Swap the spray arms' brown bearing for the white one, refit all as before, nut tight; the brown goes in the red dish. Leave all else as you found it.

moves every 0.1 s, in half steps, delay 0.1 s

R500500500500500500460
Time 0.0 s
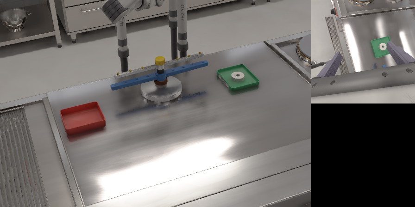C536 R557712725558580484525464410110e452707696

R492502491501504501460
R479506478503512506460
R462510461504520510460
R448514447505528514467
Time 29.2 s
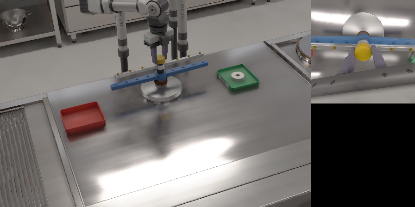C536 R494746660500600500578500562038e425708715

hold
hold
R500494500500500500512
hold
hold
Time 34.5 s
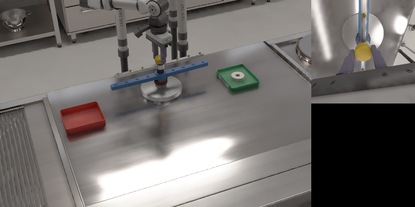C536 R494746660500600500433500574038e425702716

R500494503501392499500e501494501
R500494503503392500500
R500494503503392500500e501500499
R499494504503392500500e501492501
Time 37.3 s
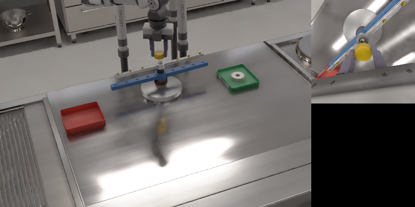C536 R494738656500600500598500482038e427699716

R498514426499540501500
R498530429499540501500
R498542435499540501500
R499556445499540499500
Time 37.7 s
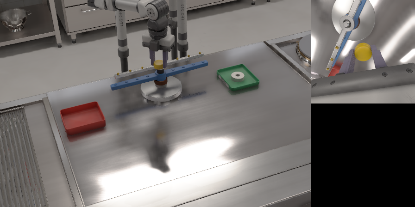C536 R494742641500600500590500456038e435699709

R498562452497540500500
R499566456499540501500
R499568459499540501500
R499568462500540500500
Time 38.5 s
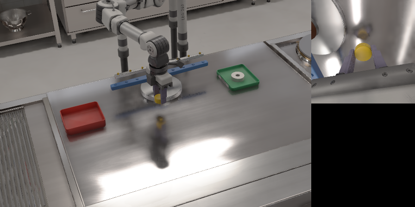C536 R493770624500600500550500413038e443712700

R500552497499514501500
R500536500
R500522500
R500512500
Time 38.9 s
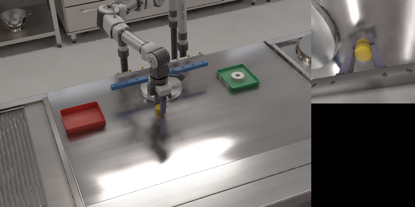C536 R493780623499600500541500409038e443717698

hold
hold
R500504500501500499516
hold
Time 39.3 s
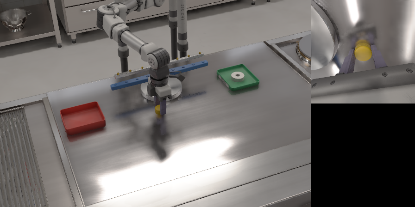C536 R493780623500600500542500409038e443717699

hold
hold
hold
hold
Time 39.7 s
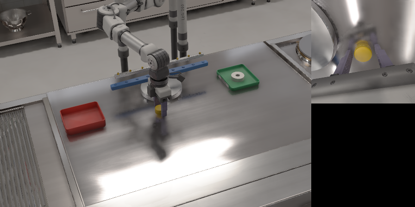C536 R493781623500600500541500409054e443718699

R500490500500502500500
R500474500500504500500
R499464501501514499500
R500466503501526496500
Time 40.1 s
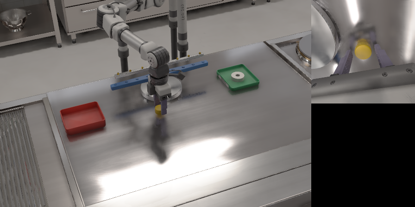C536 R493778623500600500539500408054e443717699

R501472504501534496500
R500474506500538494500
R500476508500538494500
R500476508500538494500
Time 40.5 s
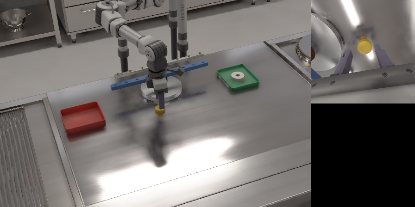C536 R493772624504600500515500401054e442714700

R501474510500538494500
R501474510500540494500
R500476511500538494500
R500478511499538493500
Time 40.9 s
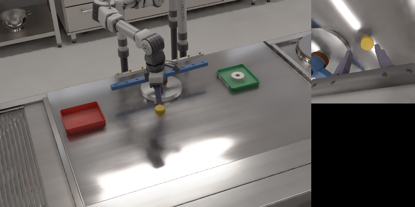C536 R493766627508600499487500401054e439711702

R500476511499538493500
R500476511497538494500
R500476511497538494500
R500478511497538494500
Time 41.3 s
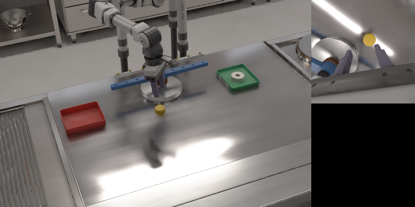C536 R493761629512599494461499408054e435708706

R500476511497538494500
R500476511496538496500
R500476511496538496500
R500476511496540496500
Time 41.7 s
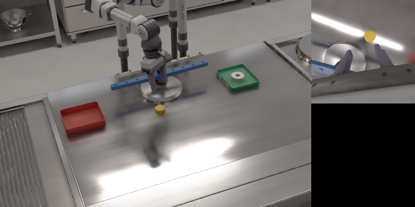C536 R493756631513598488437499422054e432704710

R501476513496540496500
R501476513496538496500
R498478513496538496500
R500478514494538497500e487498513
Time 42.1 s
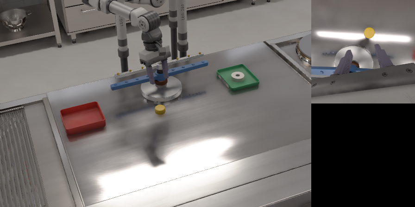C536 R493751634512598482418500443054e429698714

R500478514494538497500e489498511
R501480516494538497500e489504508
R500480517496538499500e491502508
R500482520496538499500e494492511
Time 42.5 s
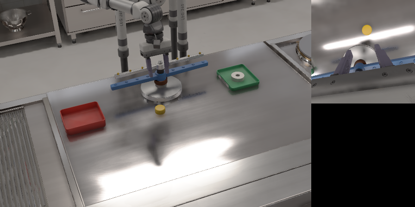C536 R493747637508597475405500468054e427697717

R501484521494538500500e496492510
R500486523494538500500e494502506
R500488523494540500500e496500504
R500490523494540500500e500490506
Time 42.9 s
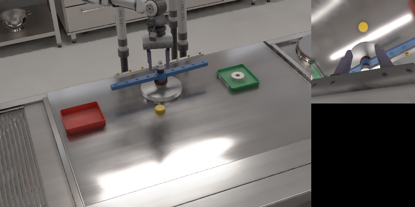C536 R493744642501595470400500495054e426697719

R501490524493538501500e499504499
R500492525493538501500e500504497
R500494525493538501500
R500496525494538503500e508482500
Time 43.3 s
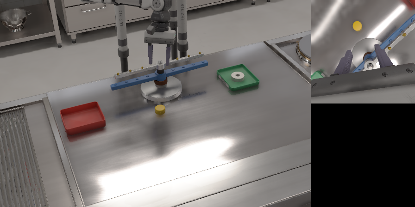C536 R493742647492594466403500523054e425697719

R501498527494538503500e509504489
R501500527496538501500e512506486
R500502525494540503500e513496490
R501500527496540504500
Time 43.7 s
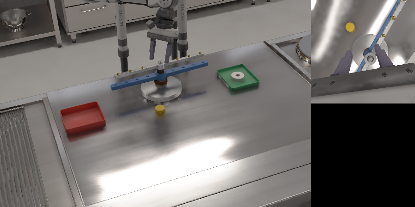C536 R493741652481592467413500549054e427696718

R501500527496538504500
R500502525496536504500
R500502523496532504500
R500500517497524503500
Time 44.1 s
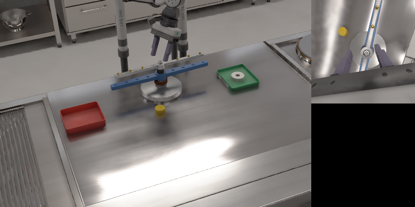C536 R494742658470590470429500571054e430692717

R501500510499514501500
hold
hold
hold
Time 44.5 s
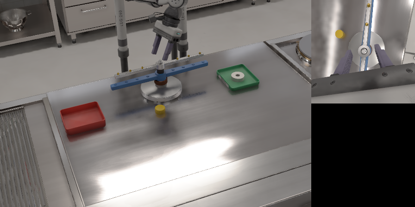C536 R494742660466590472436500577054e432690716

R500522500
R503542500
R503550500
R501542499
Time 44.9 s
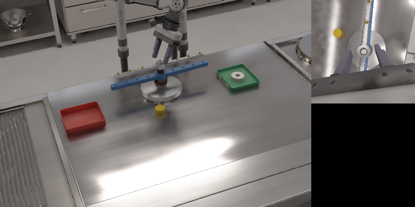C536 R494747660466590472436500577054e432692715

R500524500
R500508500501502499500
hold
R500500500500500500468
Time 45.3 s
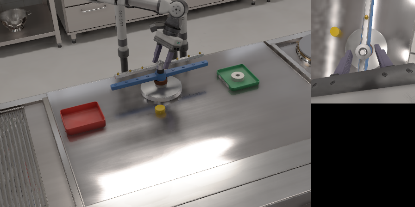C536 R494752659467590473437500577054e432694714

hold
hold
hold
hold
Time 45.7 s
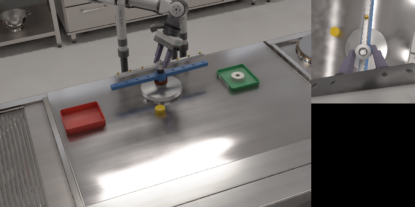C536 R494752659466590472436500577035e432694714

hold
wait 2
R500474500
R501450499
R504430496500498500500
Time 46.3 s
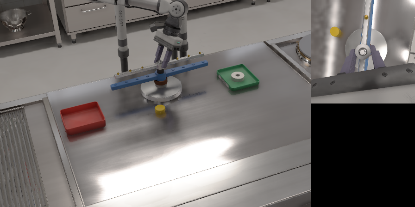C536 R494750659466590472436500577035e432694714

R512430486500494500500
R530450468500486500500
R552480447499476501500
R569510430499468501500
